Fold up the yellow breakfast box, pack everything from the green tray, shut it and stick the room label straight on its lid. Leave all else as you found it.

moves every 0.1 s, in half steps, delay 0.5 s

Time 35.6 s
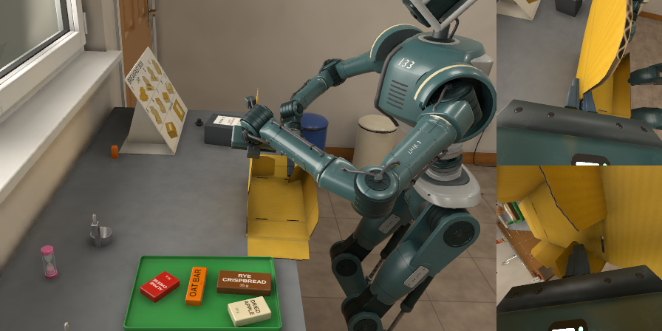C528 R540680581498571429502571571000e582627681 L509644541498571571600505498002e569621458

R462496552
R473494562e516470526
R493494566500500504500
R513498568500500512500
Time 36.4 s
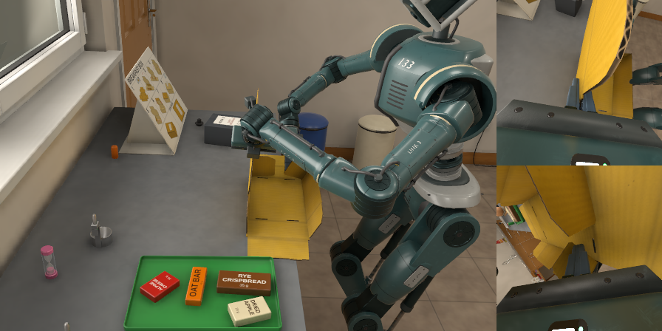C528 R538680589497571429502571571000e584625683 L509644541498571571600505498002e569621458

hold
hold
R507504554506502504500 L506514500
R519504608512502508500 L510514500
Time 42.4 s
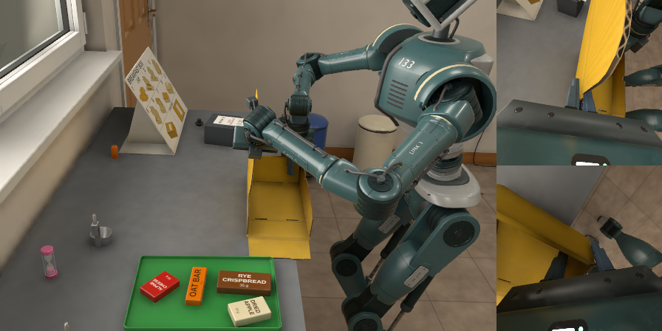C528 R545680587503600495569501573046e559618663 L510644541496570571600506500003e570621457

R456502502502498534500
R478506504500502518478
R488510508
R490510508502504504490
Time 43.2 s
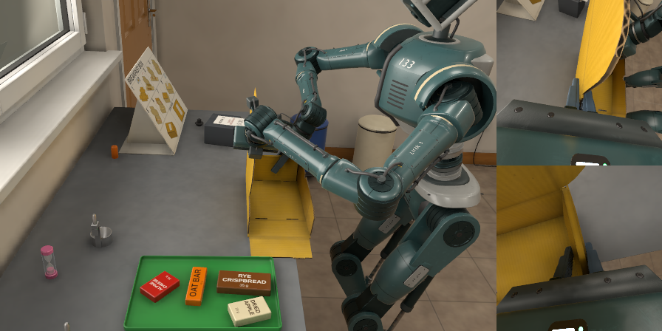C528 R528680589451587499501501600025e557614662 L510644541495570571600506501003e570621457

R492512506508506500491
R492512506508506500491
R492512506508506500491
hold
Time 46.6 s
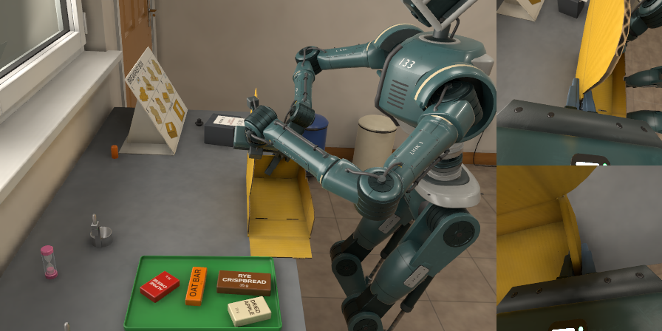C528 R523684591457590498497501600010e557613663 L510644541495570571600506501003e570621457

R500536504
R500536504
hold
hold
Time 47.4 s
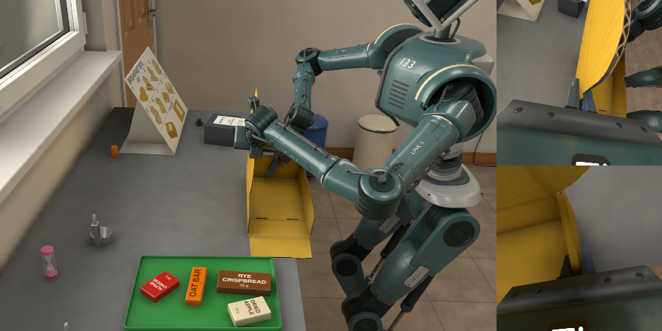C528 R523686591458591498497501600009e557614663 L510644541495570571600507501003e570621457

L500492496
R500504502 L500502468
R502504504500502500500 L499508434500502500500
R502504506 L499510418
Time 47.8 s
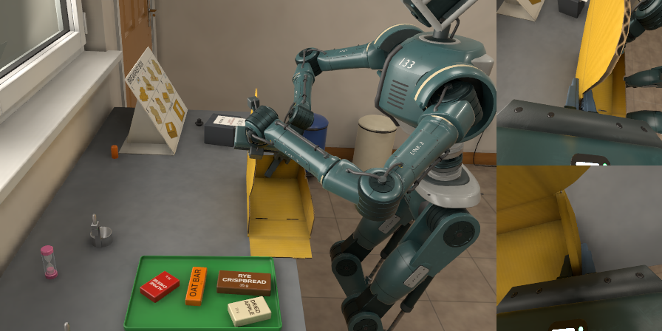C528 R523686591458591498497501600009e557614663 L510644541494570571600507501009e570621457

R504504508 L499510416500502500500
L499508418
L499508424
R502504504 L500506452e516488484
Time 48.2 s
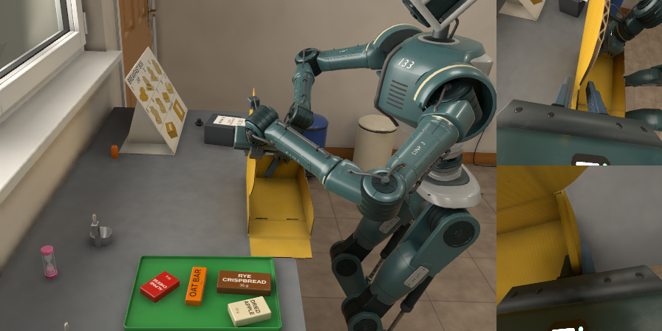C528 R523686591458591497497501600009e557615663 L510643537494570571600507501028e571621455

L500504484
hold
hold
hold
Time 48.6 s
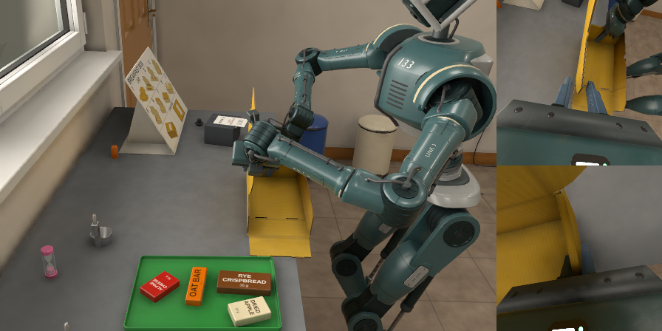C528 R523686592458591498498502600009e558614664 L510644518495570571600507500028e579619448

hold
L496512496506476478497
L492524490512452456495
L490528486514444448500
L490528486512444448497
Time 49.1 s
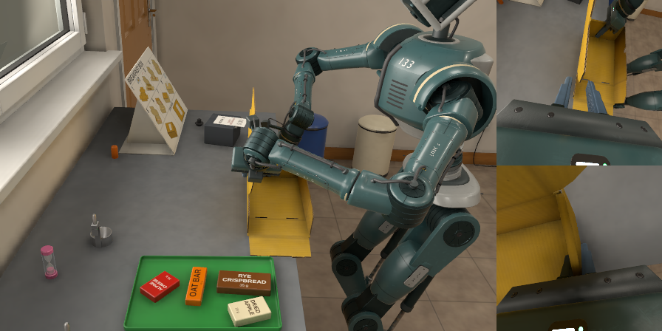C528 R523686592458591498498502600009e558614664 L510645514495570571600507500028e581618446

L490528486512444448500
L490528486514442450500
L490528486514442450500
L490530486514442448495e514492488
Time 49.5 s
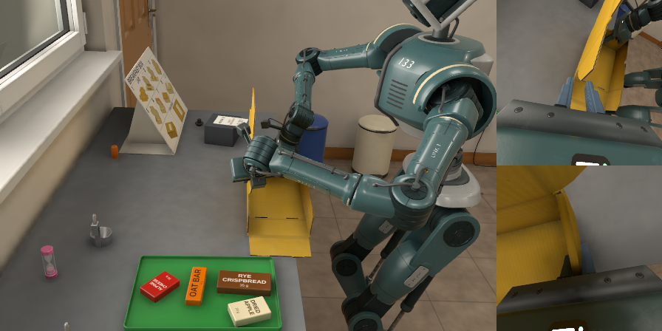C528 R523686592458591498498502600009e558614664 L509648513494568573598491517023e582619446

L490530486512444448500e510492490
L488528484512444448497
L490530486514442448500
L488536488514444452496
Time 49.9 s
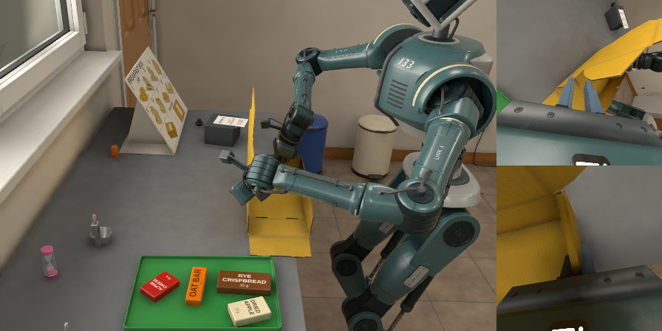C528 R523686592458591498498502600009e558614664 L507654510486564576571453552020e585620444

L484558492514460464500
L478578498514474478495
L480576518512486490500
L486558542508496500500
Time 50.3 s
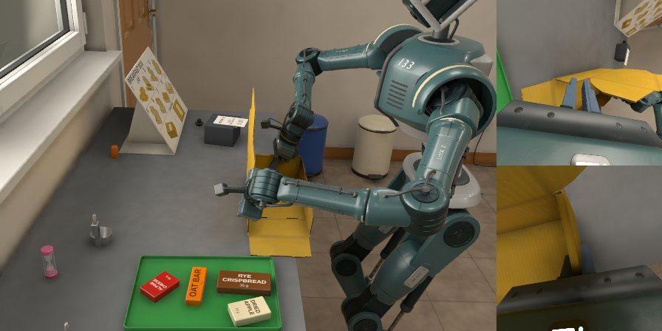C528 R523686592458591498498502600009e558615664 L504661506477563574514427566012e588619443

L493530566
L505508572e486508514
L530502544500504500500e504496496
L552510508500510500500e522494482
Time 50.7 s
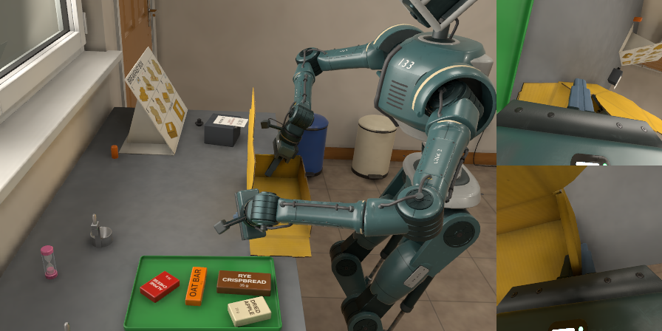C528 R523686592458591498498501600009e558615664 L501674505472561574478421557000e588623445

L562522497492522498500
L560528509486532496500
L550522526482538496500
L544518542482536498500
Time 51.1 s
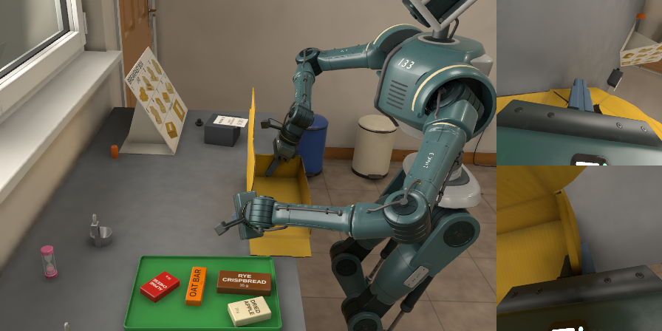C528 R523686592459591498498502600009e558614664 L501680519471559576479419555000e584629450

L538510552486526504500
L533506558492514512500
L519504560496504520500
L503502560500500528500
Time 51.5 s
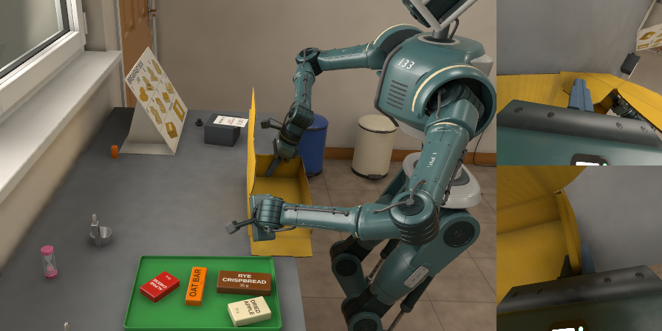C528 R523686592459591497497501600009e558614664 L513684520486564575488424563000e587628448

L481500556502500530500
L466498550500500530500
L466494538500500524500
L474492526500500518500
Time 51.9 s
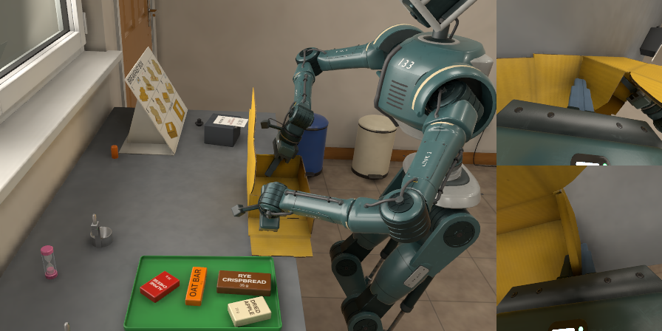C528 R523686592459591497497501600009e558614664 L520686530495571571502429571000e583629450

L484494514
L498500500500500500500
L520506478500500486500
L540510458500500474500e516480474
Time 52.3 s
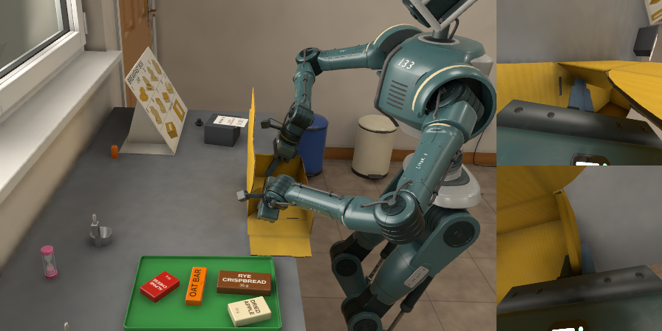C528 R523686592459591498498502600009e558614664 L517686542480568570517432571000e582632453

L543506444500500466500
L539498434500500468500
L539490406
L545486378500500502500
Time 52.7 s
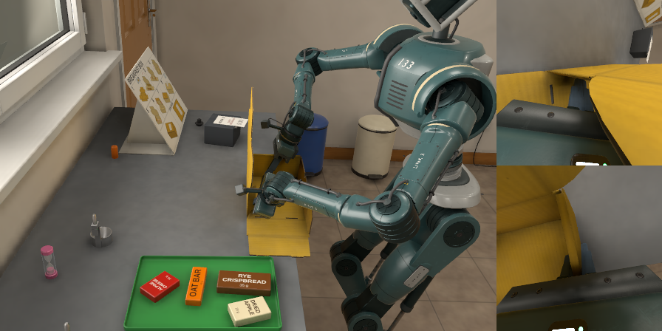C528 R523686592459591498499501600009e558615664 L514685545475567570522433571000e580633455

L551480370500500514500
L561478387500502518500
L591486433500502512500
L620498479
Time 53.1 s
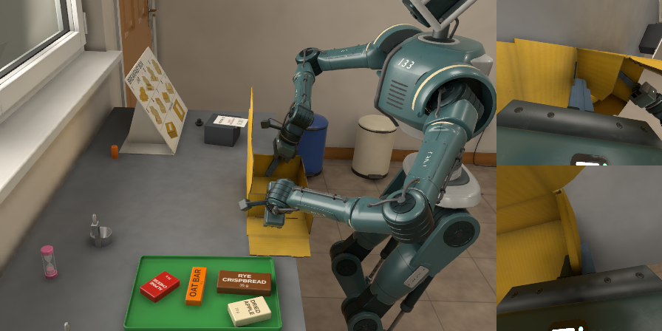C528 R523686592459591498498501600009e558614664 L523686534490570570507430571000e585628449

L626506513500500502500
L612510535
L563510559500500506500
L509508570500500512500
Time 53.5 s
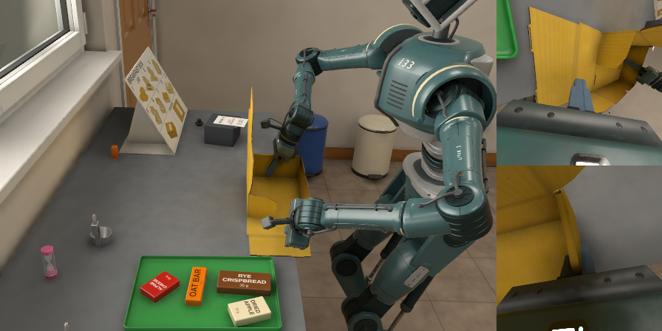C528 R523686592459591498498501600009e558614664 L537682506484569570513431571000e604616436

L457504556
L424502531e456558518
L418506509500500490500
L428510501500500480500
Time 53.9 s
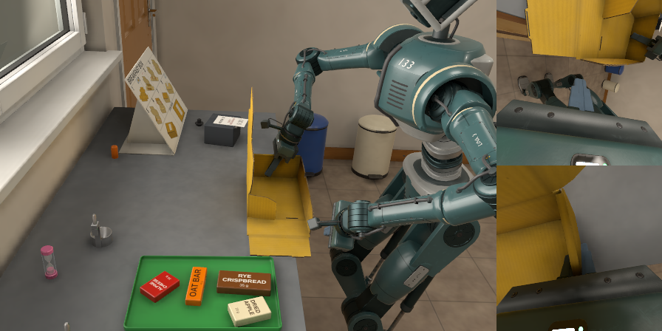C528 R523686592459591498498501600009e558614664 L560682508483569570514431571000e616601431

L440506513500500476500
L448500532500500476500
L454498548500500476500
L459498556500500478500
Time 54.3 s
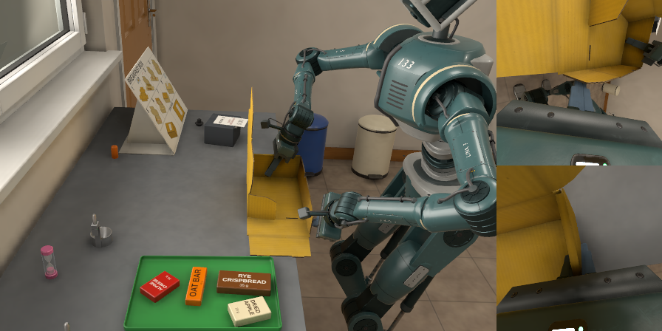C528 R523686592459591498498501600009e558614664 L551684520480568570517432571000e611611433

L473498562500500486500
L491500562
L513500558
L532500552e492506508
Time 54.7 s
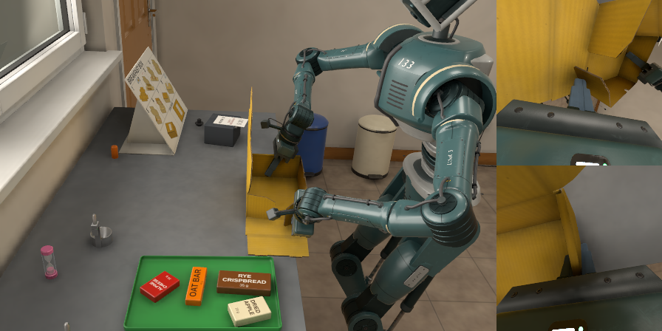C528 R523686592459591498499501600009e558614664 L540685523491570571506430571000e599622439

L536500536
L528498522
L516498510
L502500500
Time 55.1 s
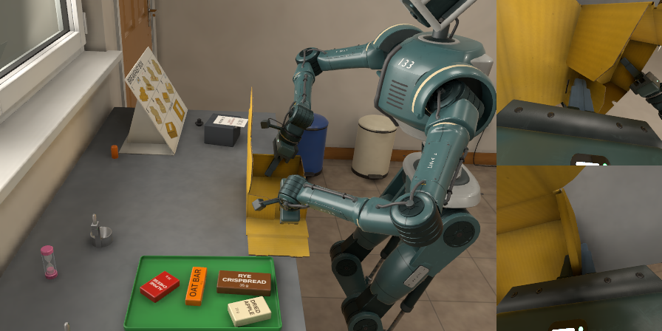C528 R523686592459591498499501600009e558614664 L535685538499571571499429571000e588629447

L478502482
L460502464
L460500448
L477500438500500502500
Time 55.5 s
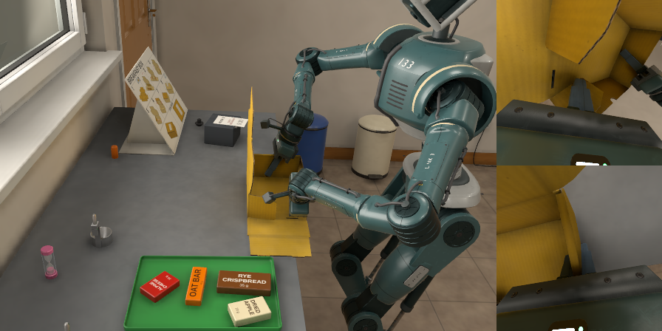C528 R523686592459591498498501600009e558614664 L541684544499571571499429571000e587630448

L501502432500500508500
L519502434500500512500
L516500460500500510500
L506500488
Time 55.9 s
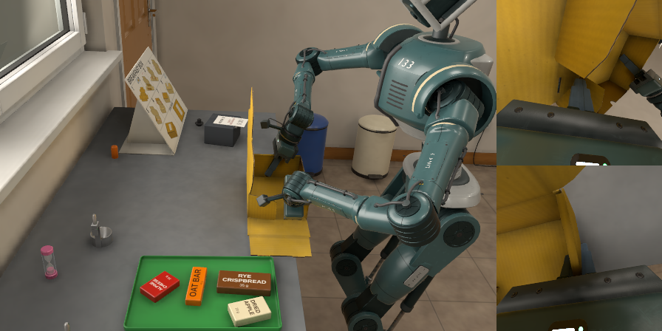C528 R523686592459591498498501600009e558614664 L537684541499571571499429571000e587629448

hold
hold
hold
L512498446494498504500
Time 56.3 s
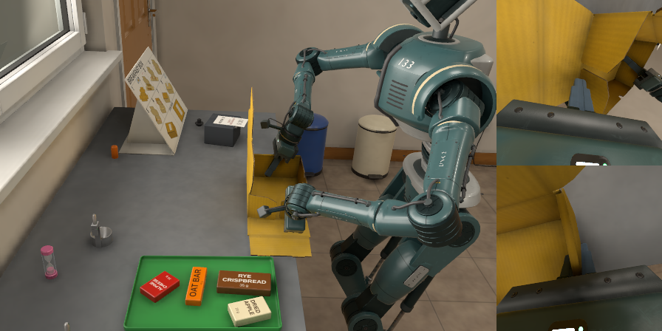C528 R523686592459591498498501600009e558614664 L536684527495571571502429571000e594625442

L525496392488496508500
L529494370486496510500
L529496376486498510500
L527504384486498508500
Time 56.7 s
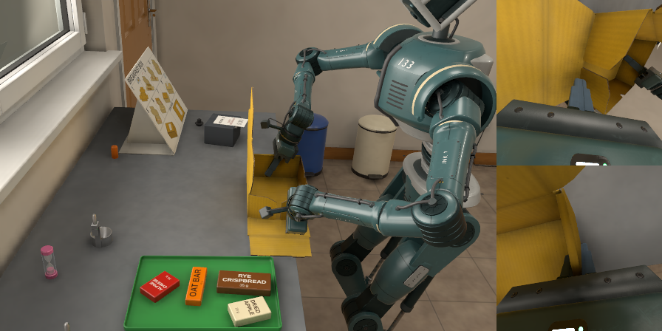C528 R523686592459591498498501600009e558614664 L537684525494570571504429571000e596624441

L523516400488498506500
L513544438492498504500
L504568476
L502564502
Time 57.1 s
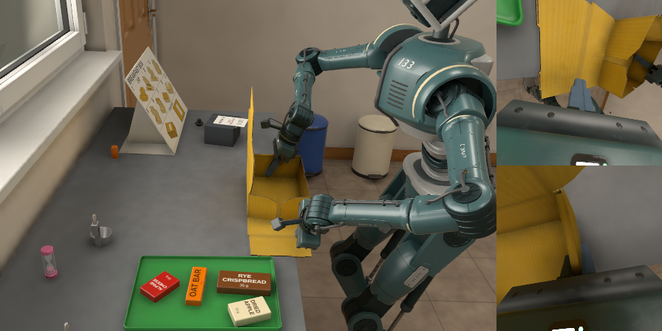C528 R523686592459591498498501600009e558614664 L541684507489575565506435576000e606614434

L500540516
L500516526
L498498532e490502502
L498480526
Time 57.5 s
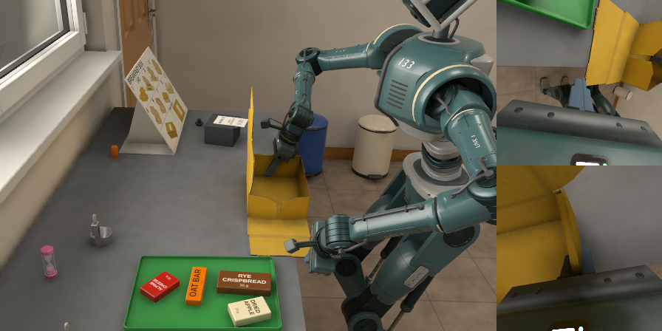C528 R523686592459591498498501600009e558614664 L546690486484580558508442581000e614604431

L500468518500500500510
L502464508500500500508
L500460504500500500513
L498452510502500498500
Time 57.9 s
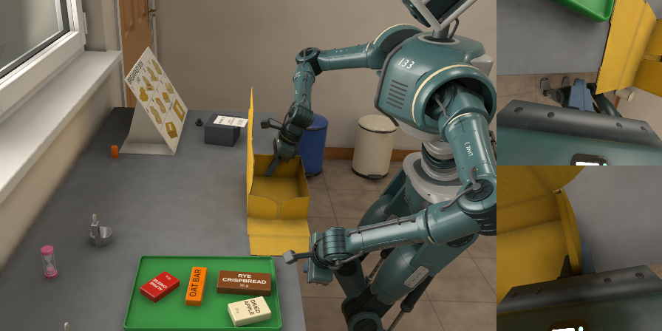C528 R523686592459591498498501600009e558614664 L546697490484580558507442581000e612610433

L494444516504496496512
L480436524504494496500
L464432532504494496506
L452430542504494498500
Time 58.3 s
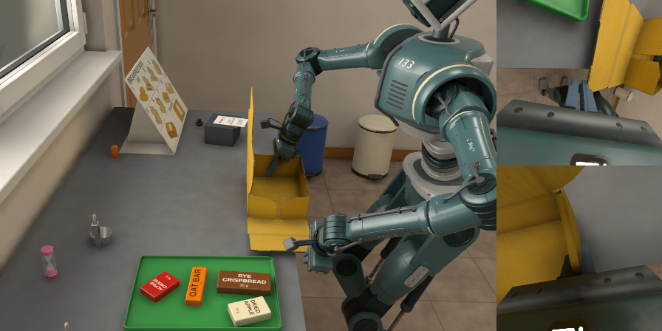C528 R523686592459591498498501600009e558614664 L546690492484580558507442581005e612607432

L450432550502494498507
L449440556502494496500
L451450560504494496507
R502504498500498502500 L451462562504494496500
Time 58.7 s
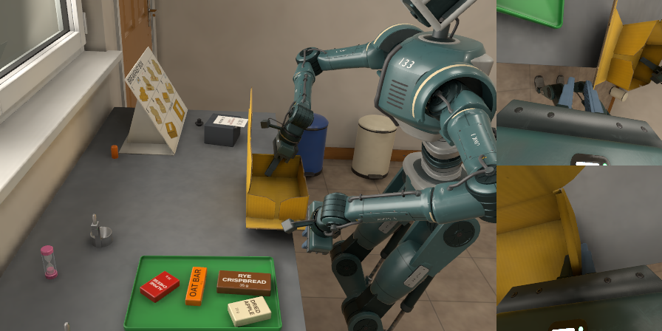C528 R523686593459591499500501600009e558614664 L543678495484579559503441581023e613603431

L455472560502494498506
L471484558502494498500
L488494552504492496507e466510516
L498504550504492496500e474512514
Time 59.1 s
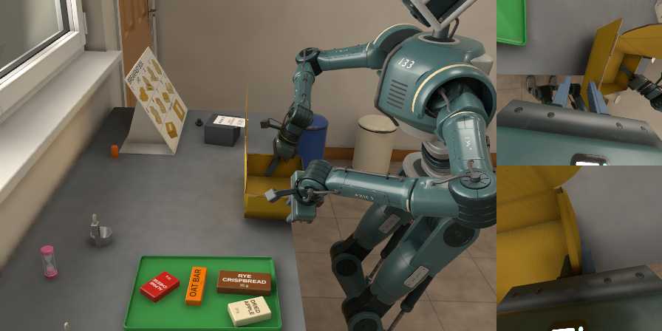C528 R523686592459591499499501600009e558614664 L533664506483579559498439580036e606607433

L500514546502494498504
L500520544494494500500
L498522542488492504506
L498524540490492506500
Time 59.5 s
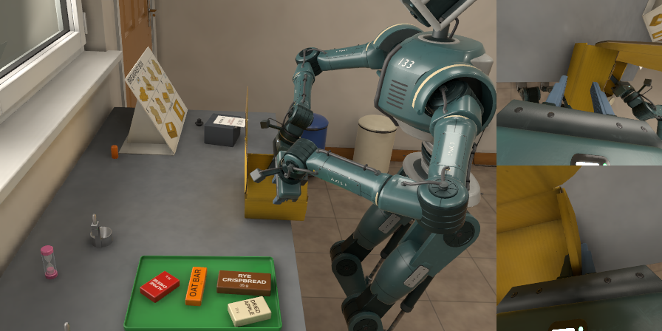C528 R523686592459591499499501600009e558614664 L525659519483578560493438578049e594615438

L498528536496494508504
L498534530500494508500
L500534526498496508497
L500536518486498506500
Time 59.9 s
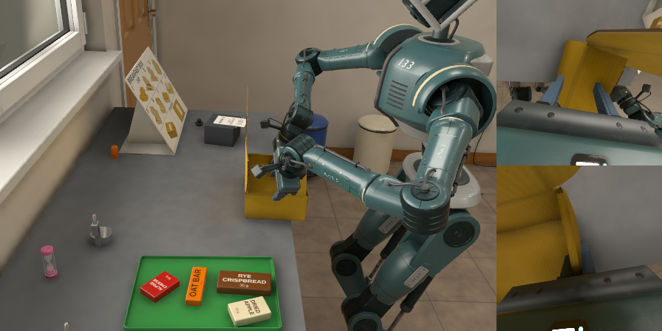C528 R523686592459591499499501600009e558615664 L525662529480579558489440579060e588618442

L500536512472498506491
L500536506462498506500
L502538506458498506489
L500540500460498508500
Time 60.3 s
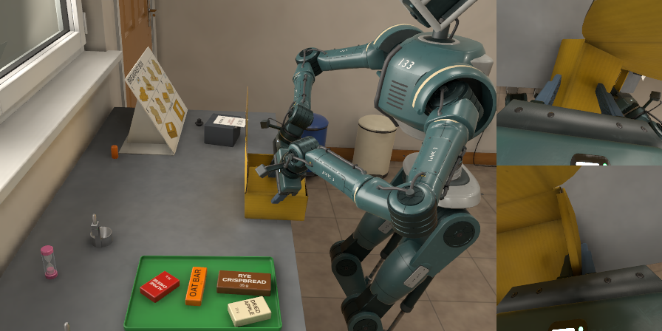C528 R523686592459591499499501600009e558615664 L524668536473579554488441580066e585623446

L500540500464500510490
L500542494464504508500
L502538492466506506487
L504532482472508506500e486502518
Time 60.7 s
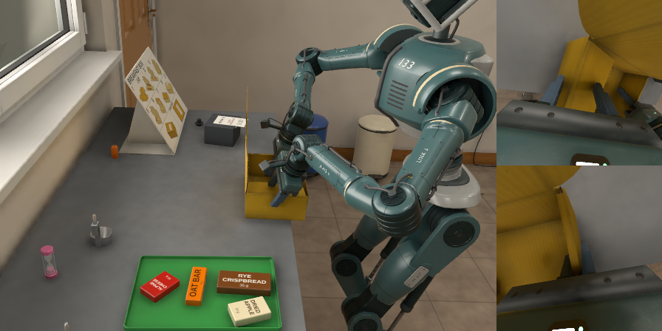C528 R523686592459591499499501600009e558614664 L524674538468587538489456589056e579627452

L506526482482510506490
L506520484488506504490
L504520482492502498490
L504520482494500494490
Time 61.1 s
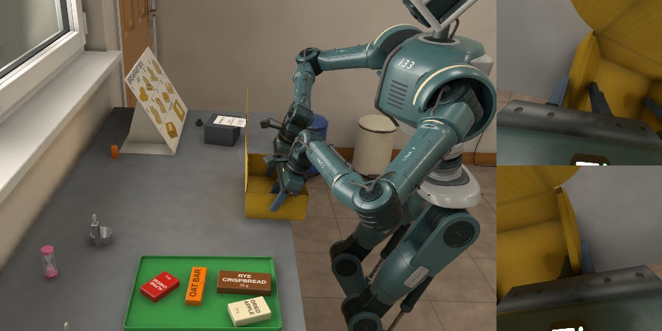C528 R523686593459591499499501600009e558614664 L524681536461592508492488599035e572630460

L504520482494498494490
L504518484
hold
hold
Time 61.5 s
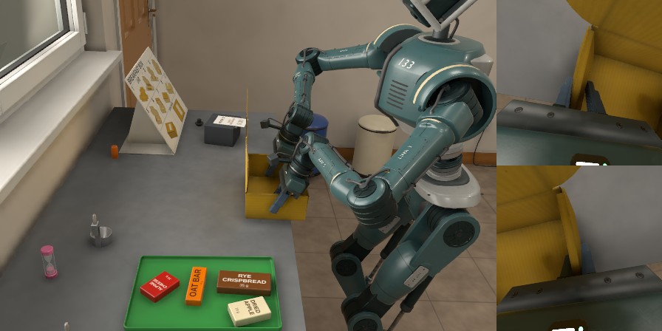C528 R523686592459591498499501600009e558614664 L525683535455590501498497600025e570630463

L502508492496500498510
L500504498498500500513
L502510500496500498500
L502514500492500494500
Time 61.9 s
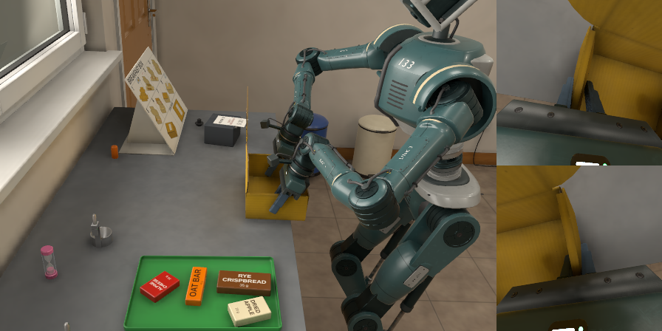C528 R523686592459591498499501600009e558614664 L525683535456590502498496600022e571630462

L502516498492500494494
L500510498496500498484
L500504496
L500500490498498500481
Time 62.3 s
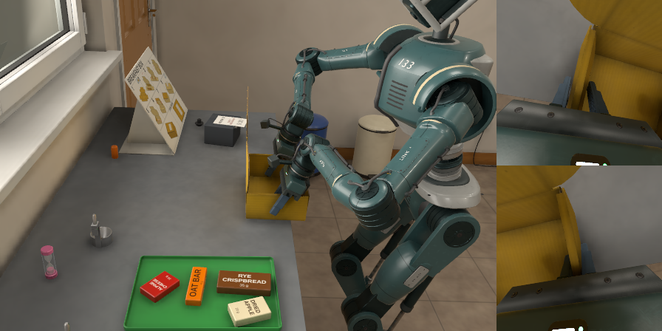C528 R523686592459591498499501600009e558614664 L525683535455589503498496600035e571630461

L500500490
L500500492498500500491
L500500496498500498494
L500498496498498498494
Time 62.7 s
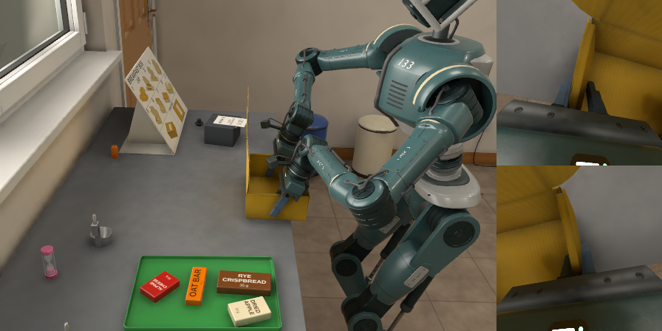C528 R523686592459591498499501600009e558614664 L525685535458591500498499600028e570631463

L500498498498498500495
L498498498500498500495
hold
hold
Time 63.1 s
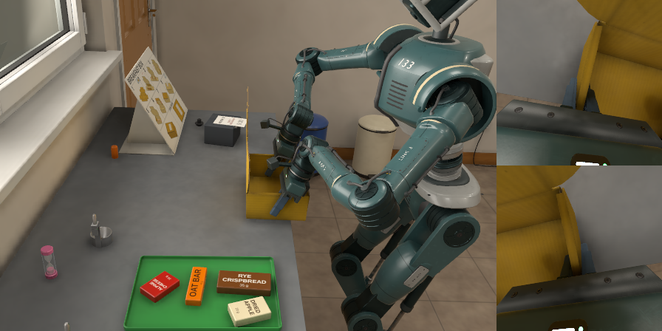C528 R523686592459591498498501600009e558614664 L525685533457590500498499600011e571631462

hold
R502504500
hold
hold
L500502500500498500507
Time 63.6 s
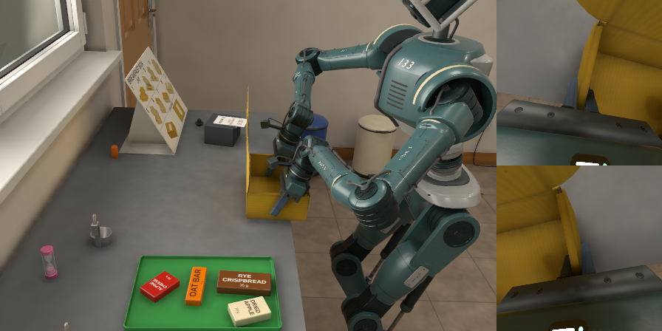C528 R523686592459591498498502600009e558614664 L525685533457590499498500600009e571630462

L500508500
L500514500
L500518500500498498500
L500524500
L500528500
L500532500500498498507
L502532500
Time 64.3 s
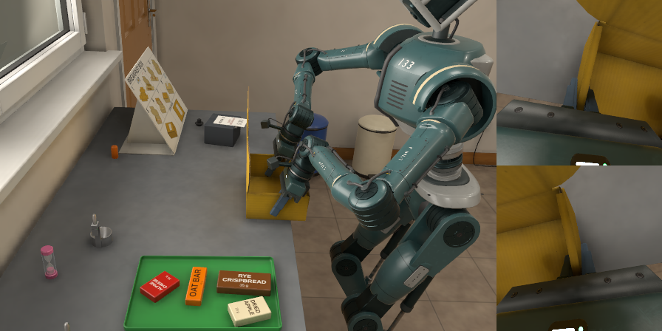C528 R523686592459591498498501600009e558614664 L525685533457590499498500600009e571630462

L502532498
L500534498
L500536498
L500538498
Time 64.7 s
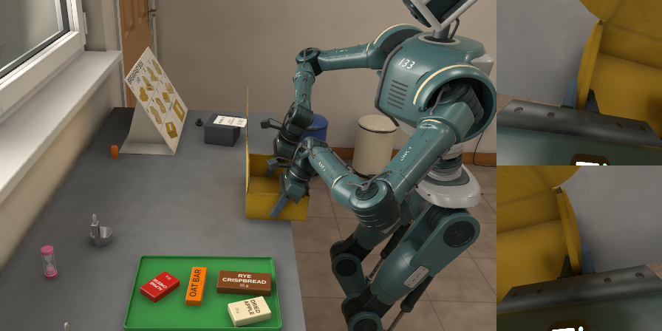C528 R523686592459591498499501600009e558614664 L525686533457590499498500600010e571631462

hold
hold
hold
hold
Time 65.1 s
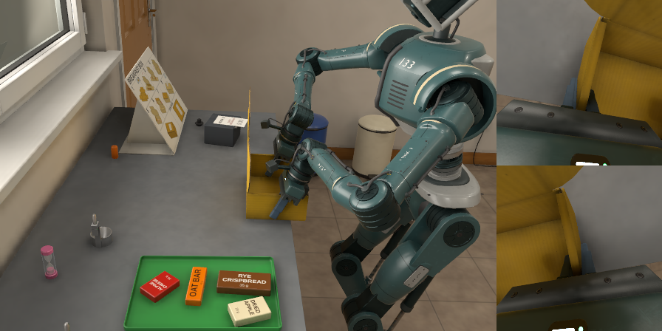C528 R524686592460591498499501600009e558615664 L525687533458591499498500600010e571631462

R498486500500500502504 L500504500500500502504
R498474500500500500500 L500478502
R500474502 L498472506500500502500
R504490506 L500482508
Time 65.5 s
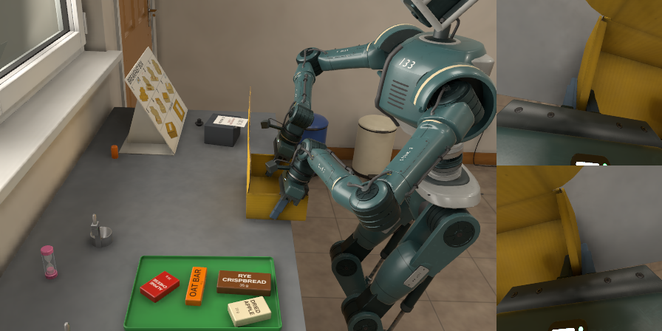C528 R524686592460591498499501600009e558615664 L525687533459591499498500600010e571632462

R502500504
hold
hold
L500500502
